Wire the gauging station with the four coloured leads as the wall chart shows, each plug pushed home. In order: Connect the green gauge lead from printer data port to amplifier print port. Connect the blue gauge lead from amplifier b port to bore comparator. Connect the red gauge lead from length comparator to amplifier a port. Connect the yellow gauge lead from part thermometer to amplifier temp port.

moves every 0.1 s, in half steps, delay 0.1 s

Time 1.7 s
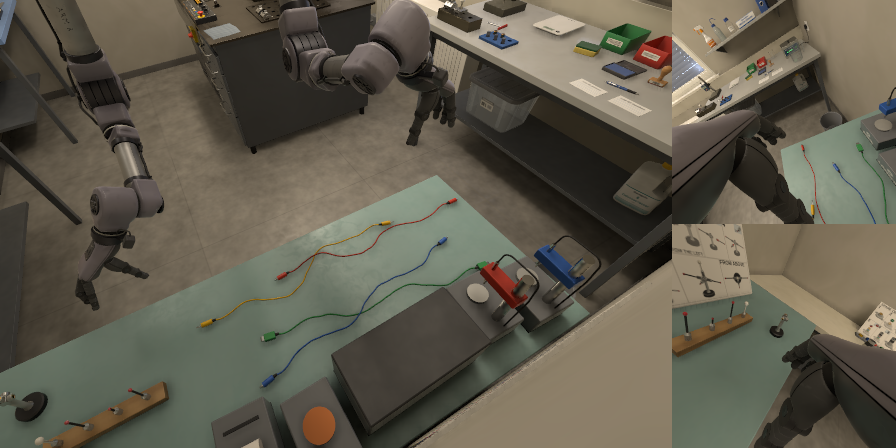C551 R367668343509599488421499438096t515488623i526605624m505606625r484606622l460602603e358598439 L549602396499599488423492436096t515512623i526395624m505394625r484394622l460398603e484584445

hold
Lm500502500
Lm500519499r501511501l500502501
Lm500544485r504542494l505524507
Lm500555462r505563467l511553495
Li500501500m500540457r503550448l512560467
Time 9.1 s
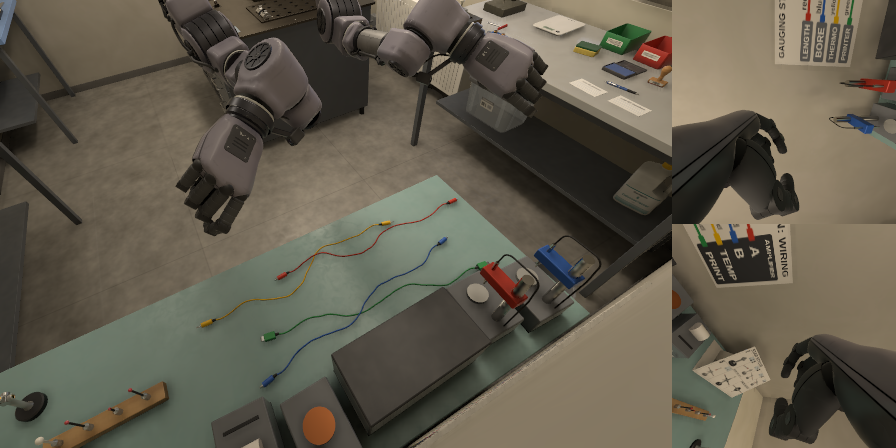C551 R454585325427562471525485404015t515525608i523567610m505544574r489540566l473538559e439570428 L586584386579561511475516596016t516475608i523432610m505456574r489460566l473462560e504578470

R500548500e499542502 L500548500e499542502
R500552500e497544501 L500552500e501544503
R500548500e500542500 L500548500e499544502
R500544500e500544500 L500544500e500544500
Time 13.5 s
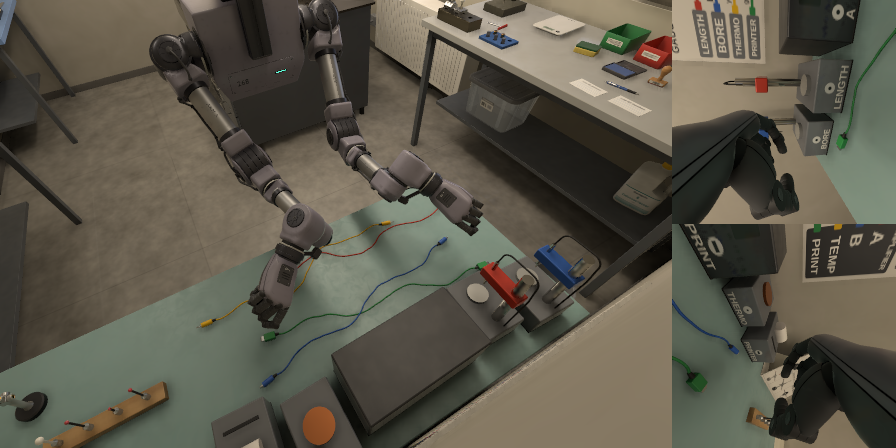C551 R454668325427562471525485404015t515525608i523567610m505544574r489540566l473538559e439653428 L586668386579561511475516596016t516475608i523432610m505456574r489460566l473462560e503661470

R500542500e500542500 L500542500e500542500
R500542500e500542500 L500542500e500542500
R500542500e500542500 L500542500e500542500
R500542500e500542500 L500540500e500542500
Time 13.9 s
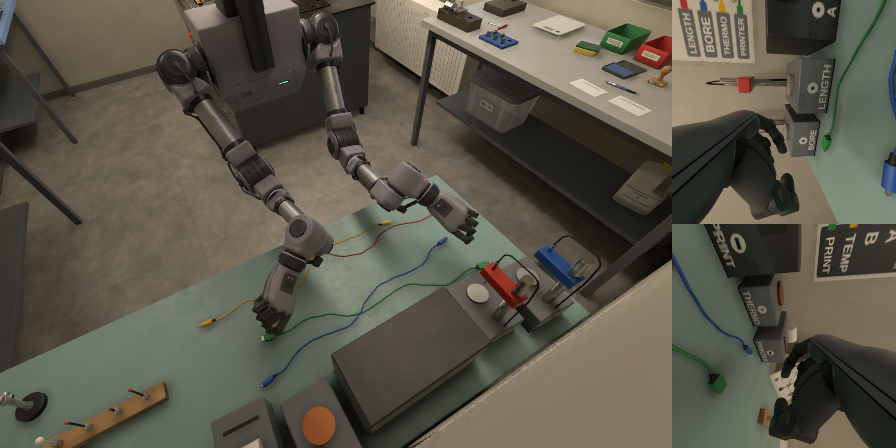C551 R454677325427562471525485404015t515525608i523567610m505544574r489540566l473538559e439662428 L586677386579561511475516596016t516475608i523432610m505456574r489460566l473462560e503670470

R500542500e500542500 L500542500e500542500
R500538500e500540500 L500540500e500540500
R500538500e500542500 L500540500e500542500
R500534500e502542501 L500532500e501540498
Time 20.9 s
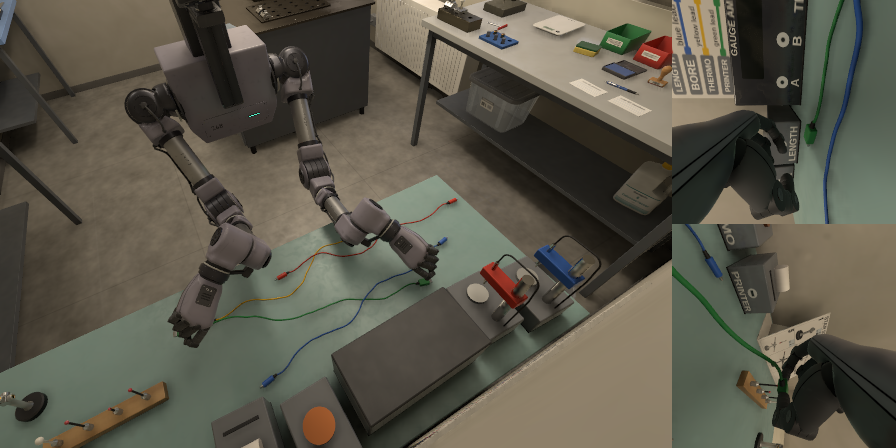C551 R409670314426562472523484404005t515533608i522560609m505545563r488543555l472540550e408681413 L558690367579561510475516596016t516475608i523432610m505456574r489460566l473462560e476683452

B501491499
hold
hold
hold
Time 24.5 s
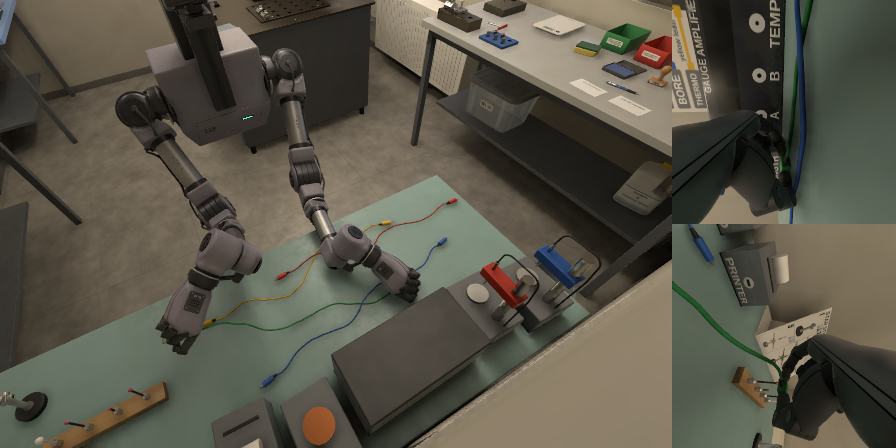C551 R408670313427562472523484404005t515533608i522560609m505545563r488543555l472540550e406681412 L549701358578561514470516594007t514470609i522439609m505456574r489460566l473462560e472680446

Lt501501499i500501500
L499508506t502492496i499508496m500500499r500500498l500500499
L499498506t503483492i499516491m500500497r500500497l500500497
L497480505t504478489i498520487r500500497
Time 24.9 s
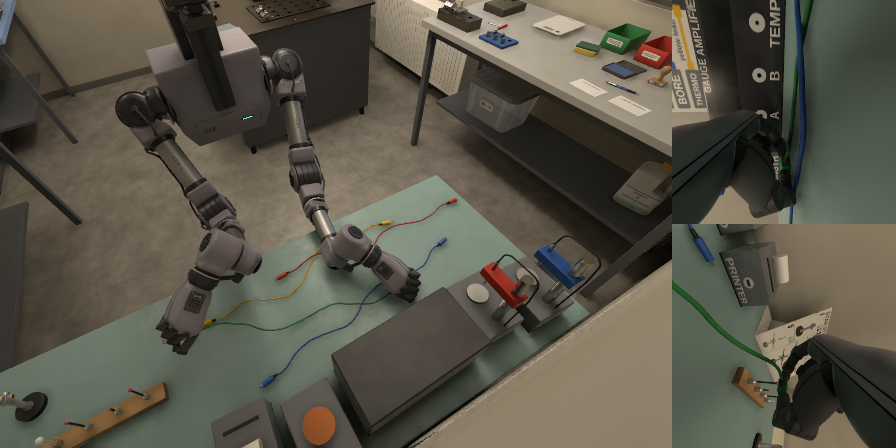C551 R408670313427562472523485404005t515533608i522560609m505545563r488543555l472540550e406681412 L549701358578561515470516594005t515469608i522441609m505456573r489460564l473462558e472680446

L496452502t504479490i499519488m500500497r500500497l500500497
L499432502t503484493i499515492m500500497r500500497l500500498
L497420505t502489495i499511494m500500497r500500497l500500498
L495418509t502490496i499510495m500500497r500500497l500500498
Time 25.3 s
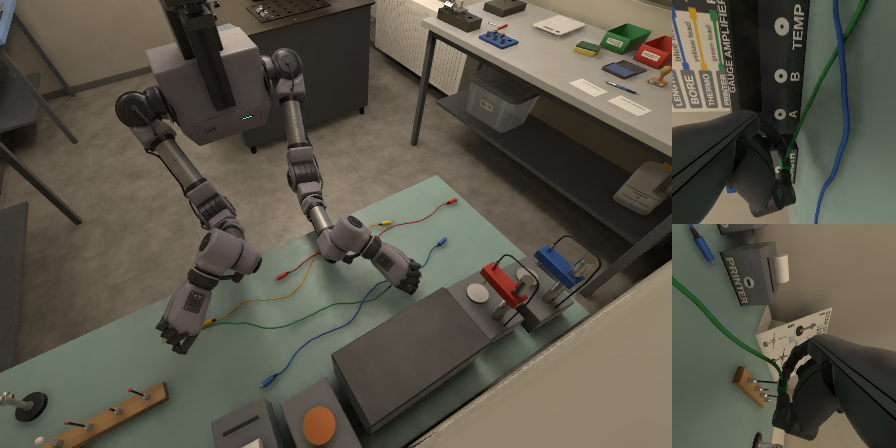C551 R408670313427562472523485404005t515533608i522560609m505545563r488543555l472540550e406681412 L549687359578561515470516594005t515468608i522441610m505456569r489460561l473462555e470678445

L493422512m500500497r500499497l500499498
L494428515m500500497r500499497l500499498
L496446511
L496464507m500500497r500499498l500499498
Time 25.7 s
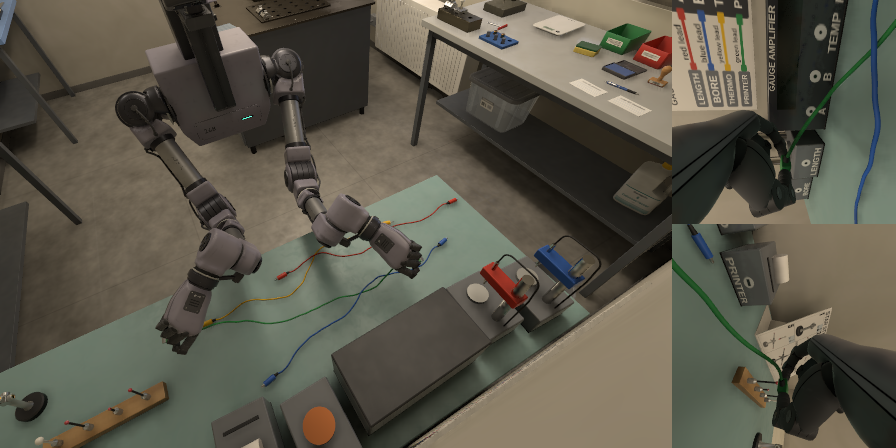C551 R407670313427562472523485404005t515533608i522560609m505545563r488543555l472540550e406681412 L547672362578561515470516594005t515468608i522441610m505456565r488459557l473461553e468676442

L497482505
L499494502
Lm500499499r500499500l500499499
hold
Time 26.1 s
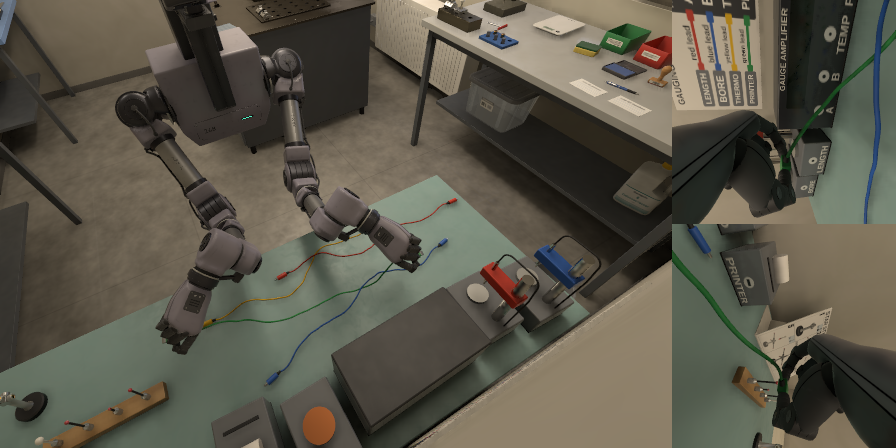C551 R407670313427562472523485404005t515533608i522560609m505545563r488543555l472540550e406681412 L547670362578561515470516594005t515468608i522441610m505456563r488458556l472460551e468675442

hold
hold
hold
R501500503
hold
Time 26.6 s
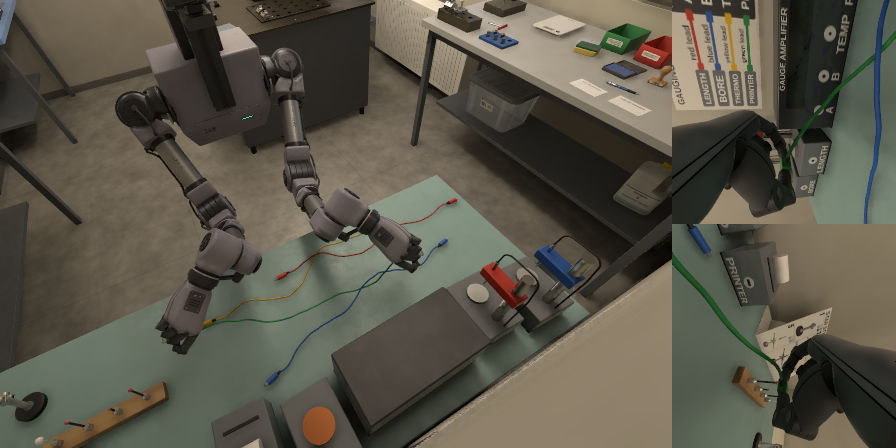C551 R407670313427562472523485404005t515533608i522560609m505545563r488543555l472540550e406681412 L547670362578561515470516594005t515468608i522441610m505455563r488457556l472460551e468675442

hold
hold
B501496500
Rt502509497i499490494 B504484500
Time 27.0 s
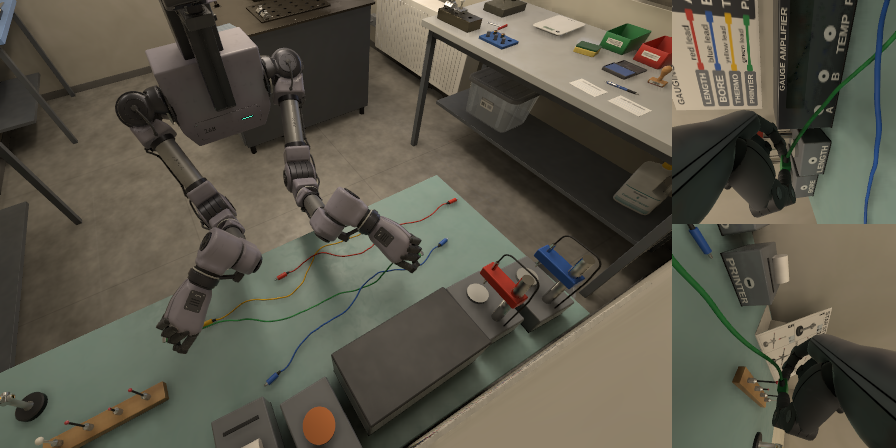C551 R407670314427562472523485404005t515533608i522560609m505545563r488543555l472540550e406681412 L547670362578561515470516594005t515468608i522441610m505455563r488457556l472460551e468675441

B508470500
B510463500
B509467500
B506481500
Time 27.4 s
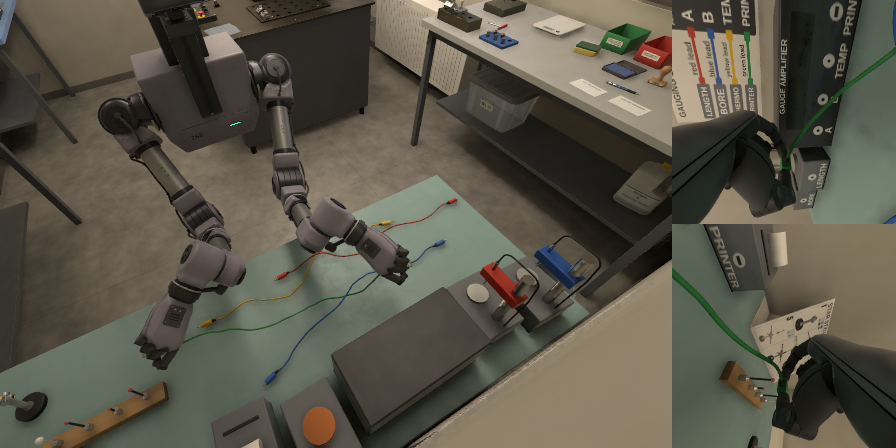C551 R396670303426562472523484404005t515533608i522560609m505545563r488543555l472540550e396681402 L535670351578561515470516594005t515468608i522441610m505455563r488457556l472460551e457675432

hold
hold
hold
hold
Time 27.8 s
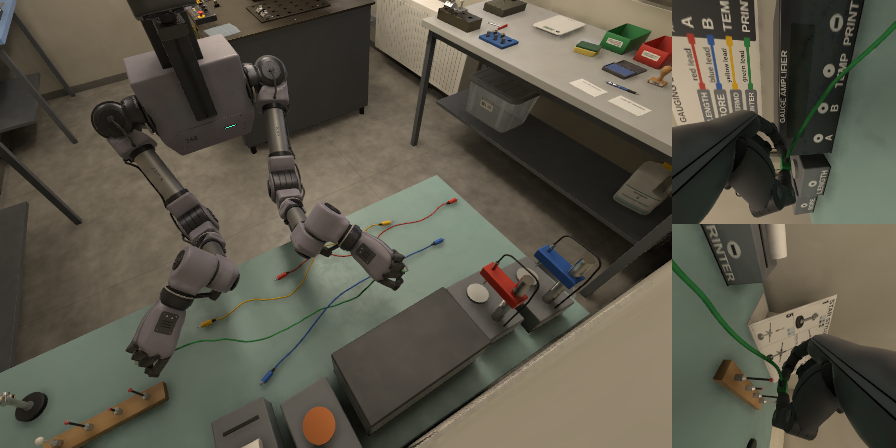C551 R397670303427562472523485404005t515532608i522560609m505545563r488543555l472540550e395681401 L536670352578561515470516594005t515468608i522441610m505455563r488457556l472460551e457675431

hold
hold
hold
hold
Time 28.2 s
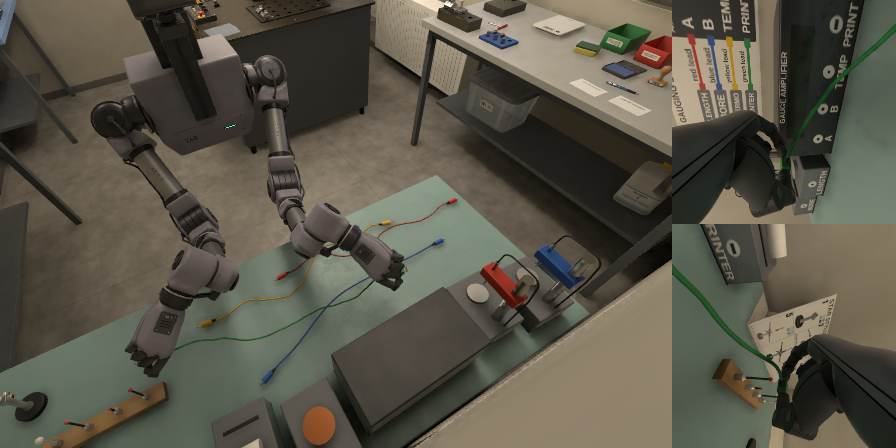C551 R396670303427562472523485404005t515532608i522560609m505545563r488543555l472540550e395681401 L536670351578561515470516594005t515468608i522441610m505455563r488457556l472460551e457675431

hold
hold
hold
R504500498500492500500 L501500498500506500500
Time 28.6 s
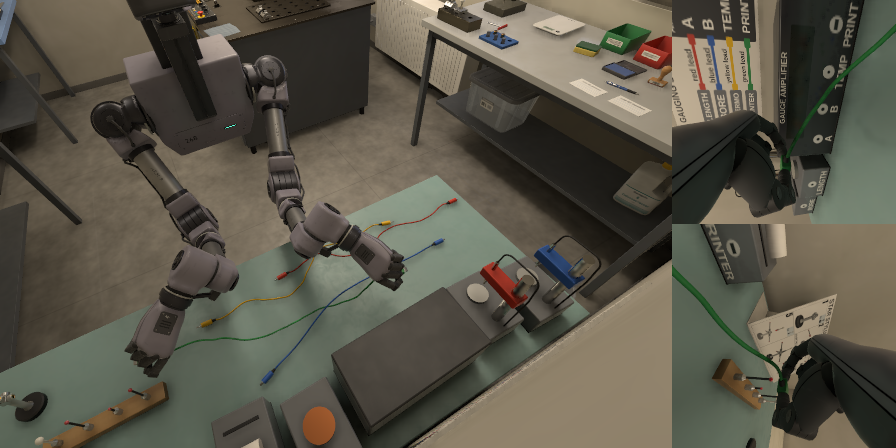C551 R396670303427562472523485404005t515532608i522560609m505545563r488543555l472540550e395681401 L535670351578561515470516594005t515468608i522441610m505455563r488457556l472460551e456675431

R510500494500482500500 L500500496500514500500
R519504490500470500500 L499504495500524500500
R526506487500460500500 L498506492500530500500
R530506485500452500500t501510496i499489493 L494506487500536500500t502489495i499511494
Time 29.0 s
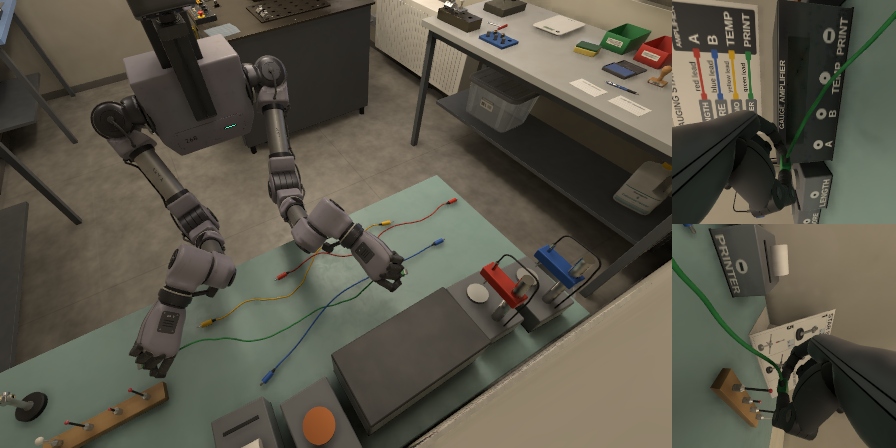C551 R400671300434562458543485411005t515532608i522560609m505545563r488543555l472540550e394684404 L535671349579561502485516598005t515468608i522441610m505455563r488457556l472460551e457678433

R534508485500448500500t502512495i499487492 L489506482500540500500t503486493i499513492
R537508484500446500500t503515493i499485490 L482508478499542502500t503484492i499515490
R538510485501446498500t503517492i499483489 L479510476499540502500t504482491i499517489
R540512486499446497500t503519490i498481487 L474512473500540500500t504480489i499519487
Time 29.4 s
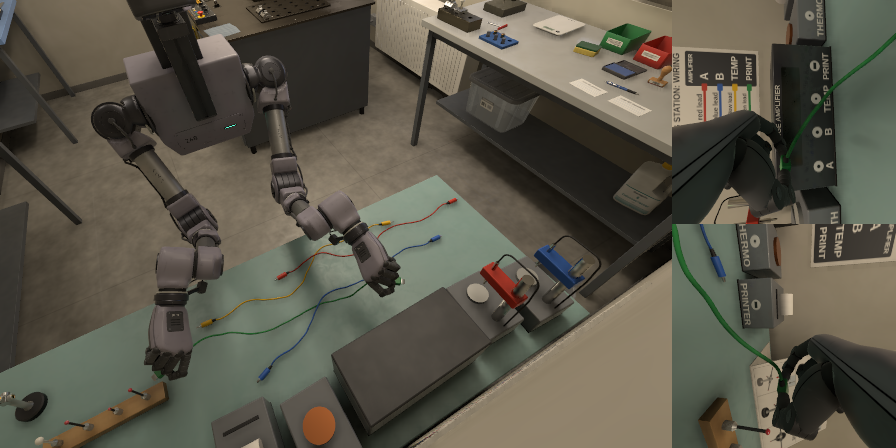C551 R409673296455562436574485434005t515533608i522560609m505545563r488543555l472540550e390687405 L532673344576561478515516598005t515468608i522441610m505455563r488457556l472460551e458680435

R542514487499446497500t503521489i498480486 L468514472500542500500t504478488i498520486
R544516488501446498500t504521489 L462514469499542502500
R545516489500444500500 L460516465499540502500
R547518490500444500500 L453518461499542502500
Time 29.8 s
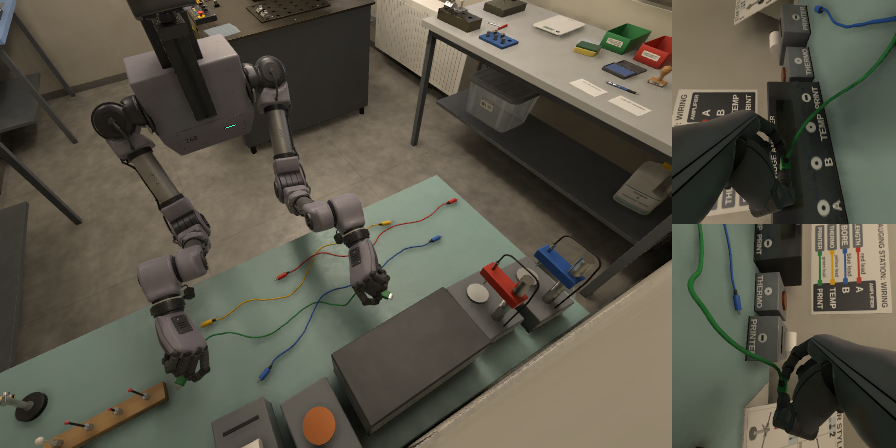C551 R420676293485562423594485469005t515533608i522560609m505545563r488543555l472540550e384688401 L523676336566560456544516588005t514468608i522441610m505455563r488457556l472460551e461681437

R549518491501446498500 L447520460501542503500
R553522491501444498500 L442520457502542501500
R553522491501446498500 L439520453500540500500
R551522492503448499500 L436524454499540502500
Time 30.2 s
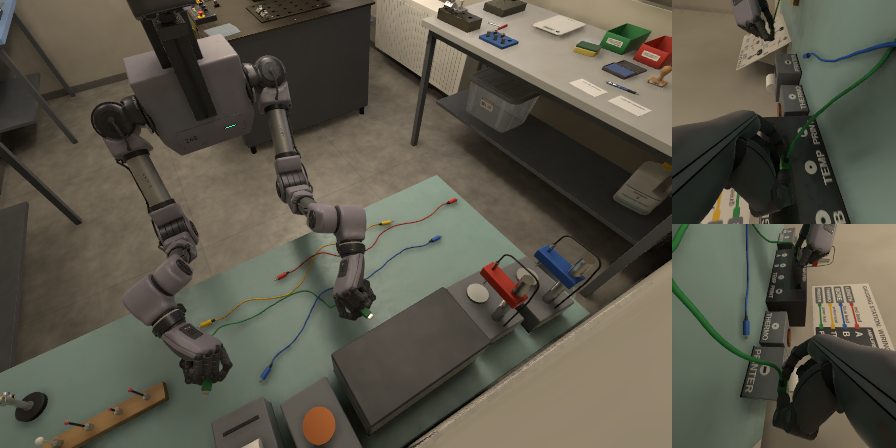C551 R433680291516562423599485508005t515533608i522560609m505545563r488543555l472540550e378685393 L510680326550560438569515571005t514468608i522441610m505455563r488457556l472460551e462679435

R547520495503452499500 L437522457501536503500
R536516498501464498500 L453518466502526501500
R523510500501476498500 L469510478500518500500
R511508502501486498500t504519490i499481487 L483508490t504480489i498519487
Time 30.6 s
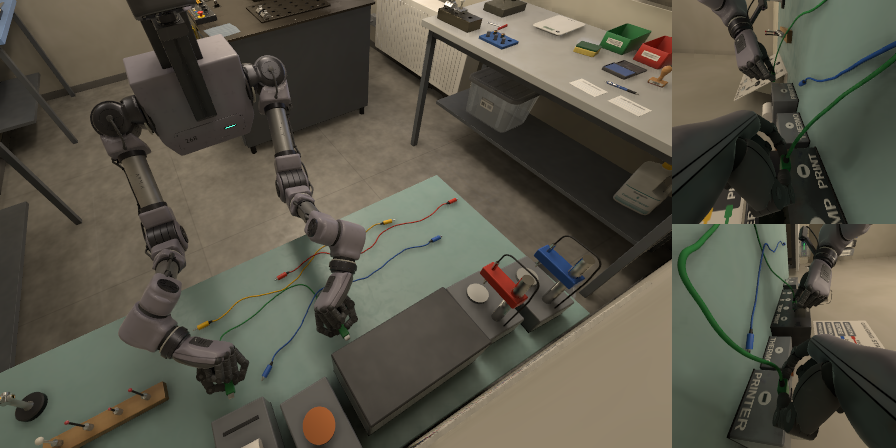C551 R442684291536562430593485534005t515533608i522560609m505545563r488543555l472540550e376679386 L499684318537561429582515556005t514468608i522441610m505455563r488457556l472460551e463674431

Rt503515493i499485490m500500499 Lt504484492i499515491m500499499r500499499
R500502500t502510496i499489494m500501499r500501499 L499500502501502503500t503489495i499511494l500499499
Rt502509496i499490494 Lt503490495i499510494
L501500498500500500500
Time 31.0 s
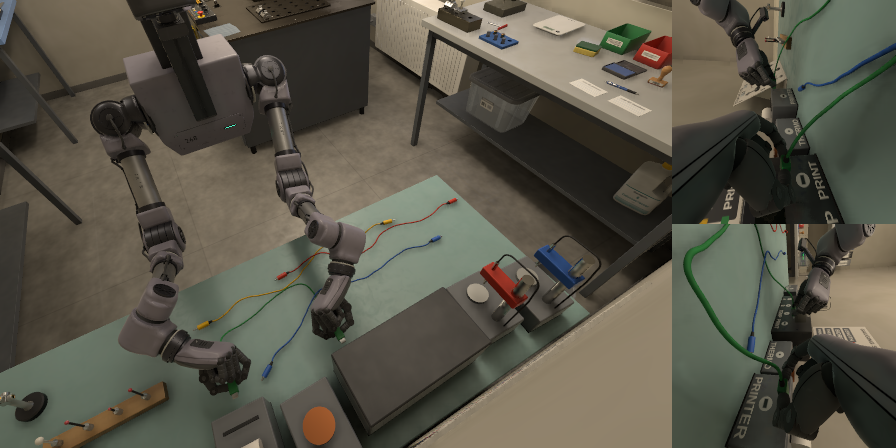C551 R442684291538562431592484536005t515533608i522560609m505546562r488544555l472540550e376679385 L498684318535561429583516554006t515468608i522441610m505454562r488456555l472459550e464674431

Rm500499501r500500501 Lm500501501r500501500l500501501
hold
hold
R501506498502500501500 L502506501
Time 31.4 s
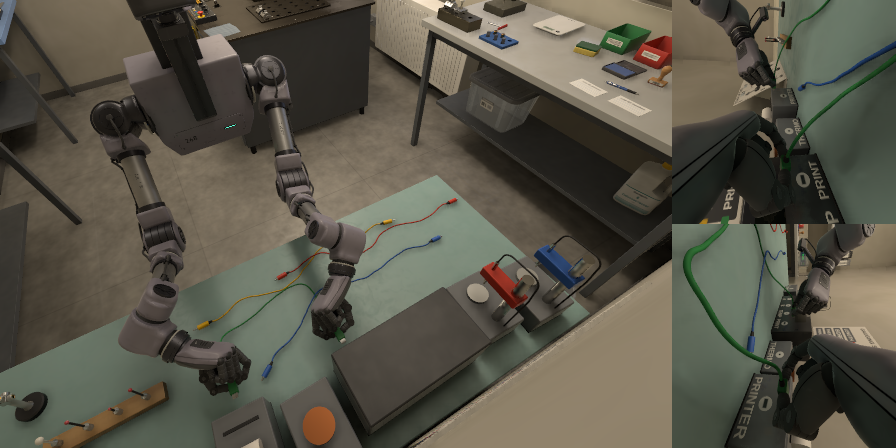C551 R442684291538562431592484536005t515532608i522560609m505545562r488544556l472540550e376679385 L498684318535561429583516554005t515468608i522441609m505455563r488457555l472460551e464674431

R502514497502502501500 L501514498
R501524494503504499500 L503524495499498502500
R502532492504504500500 L505530491500498504500
R503528490 L506528490
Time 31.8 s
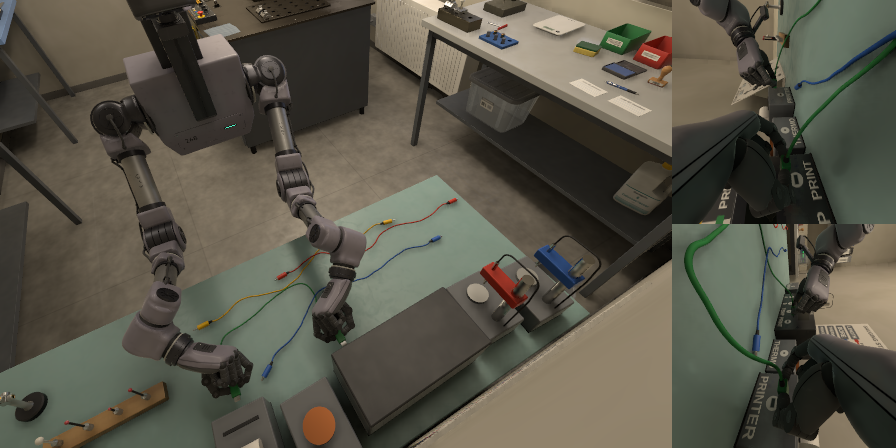C551 R442689290536563432593483534005t515532608i522560609m505545562r488544556l472540550e376679385 L499689317535561429582517555005t515468608i522441609m505455563r488457555l472460551e464674431

R504520489503502499500 L506520490
R504512489 L506512490
R503506490 L506506490
R505502491 L503500490
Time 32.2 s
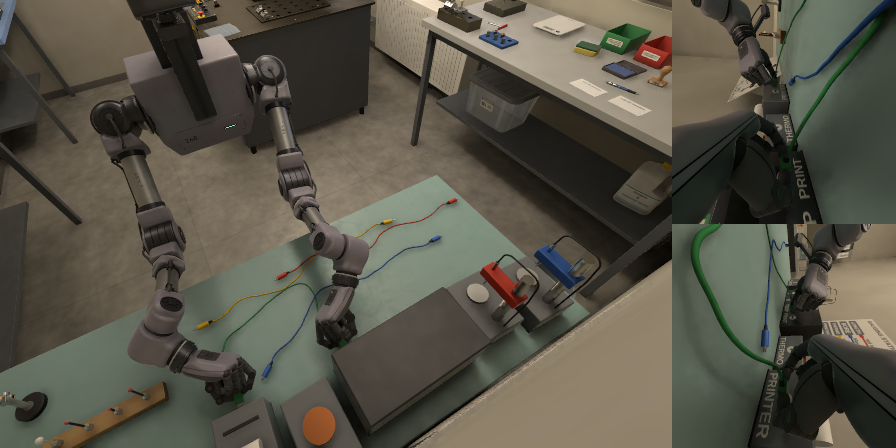C551 R443692287536564432593483533005t515532608i522560609m505545562r488544556l472540550e377677384 L500692314534561429582518555005t515468608i522441609m505455563r488457555l472460551e466672430

R507500492 L502500492
R506498494 L502500492
R504498493 L504498493
R500498493 L505498496
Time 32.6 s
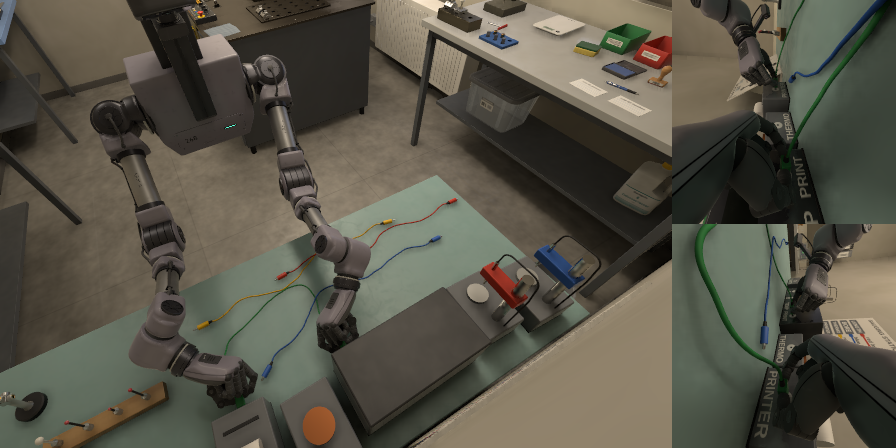C551 R444692286536564432593483533005t515532608i522560609m505545562r488544556l472540550e378675383 L501692313534562429582518555005t515469608i522441609m505455563r488457555l472460551e467670429

R497498494 L508498498
R500498493r500499500 L507498495
R504498493t503512495i499488493 L504498493t502487494i499512493
Rt503514494i499486492 L502496492t502485493i499514492
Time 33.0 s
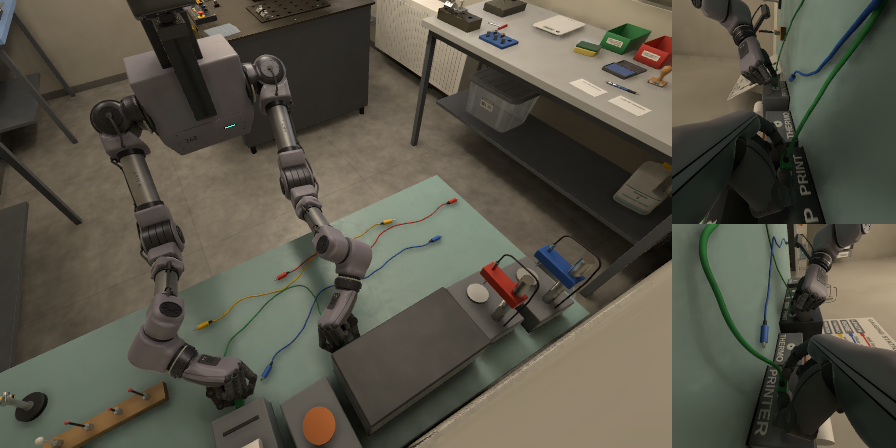C551 R444692285536564432593483533005t515532608i522560609m505545562r488543556l472540550e378674382 L502692313534562429582518555005t515469608i522441609m505455563r488457555l472460551e468669429

R504496493t503516492i499485490 Lt503483492i499516491
Rt503518491i499483489 Lt503481491i499517489
Rt503520490i498481487 Lt504479489i499519487
Rt504521489 Lt504478488i499520486
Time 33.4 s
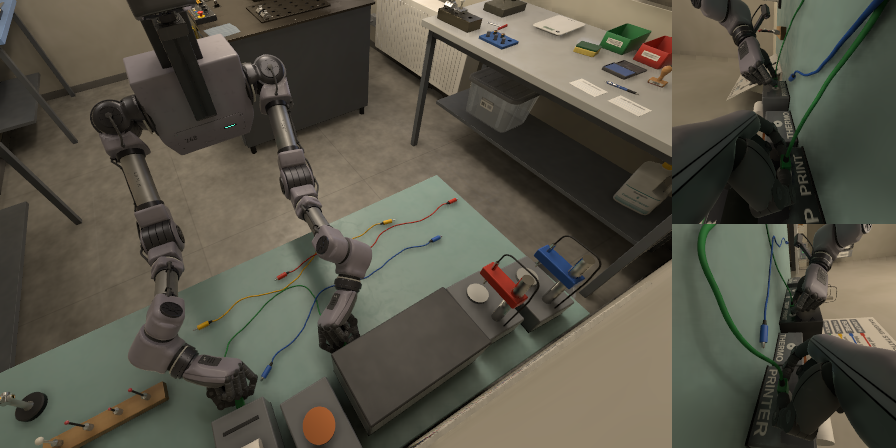C551 R444692285536564432593483533005t515533608i522559609m505545562r488543556l472540550e378674382 L502692313534562429582517555005t515468608i522441609m505455563r488457555l472460551e468668428

hold
hold
hold
hold
R507496488498500499500 L507494488
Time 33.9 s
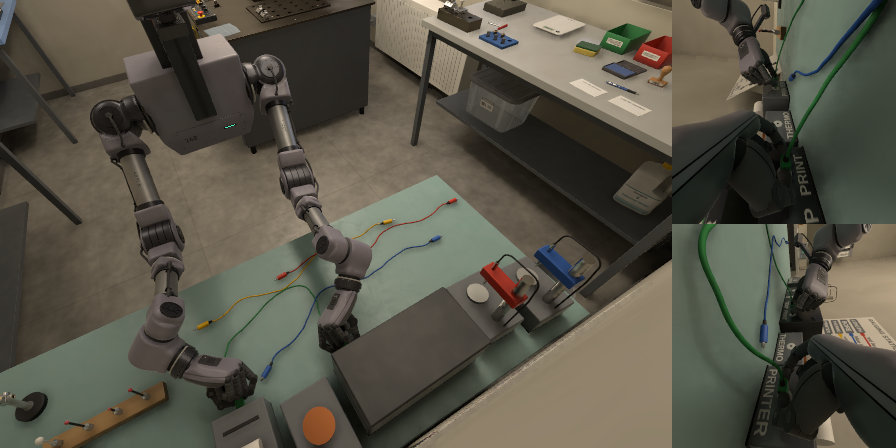C551 R444692285536564432593483533004t515533608i522559608m505545562r488543556l472540550e378674382 L502692313534562429582517555005t515468608i522441609m505455563r488457555l472460551e468668428

R508494482 L511492481
R511492476 L514492476
R511490472 L516490472
R513490473 L515490474
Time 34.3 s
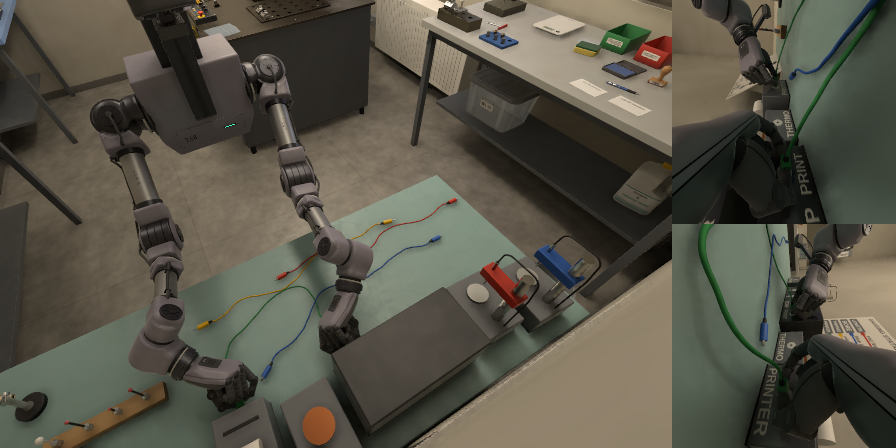C551 R445692283536564432593483533005t516532608i522559608m505545562r488543556l472540550e379670380 L502692311534562430582517555006t515469607i522441609m505455563r488457555l472460551e470664426

L511490481
R504492489 L507492488
R500494496 L502494497
R502496497 L502496497
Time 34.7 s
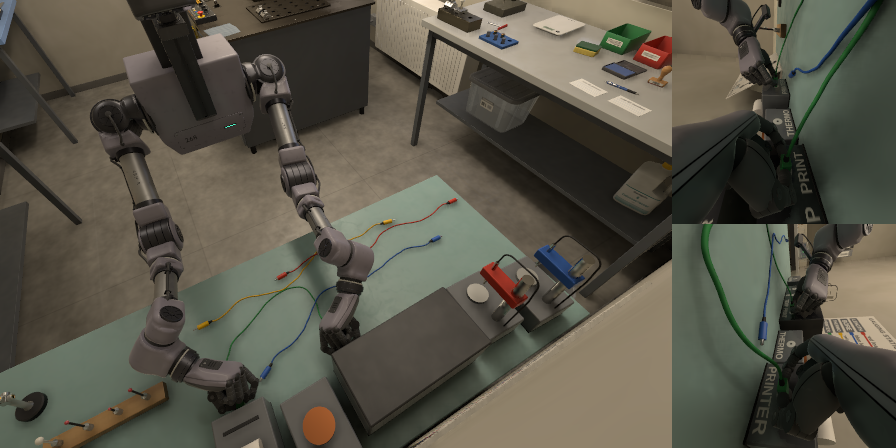C551 R445692283536564432593483533005t516532608i522559609m505545562r488543556l472540550e379672381 L502692311534562429582517555006t515469608i522441609m505455563r488457555l472460551e469666427

R502496497 L502496497
hold
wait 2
R502498497t501511495i499489494 L501498498t501488495i499511494
R501500498t500500499i500499500 Lt500500499i500501500
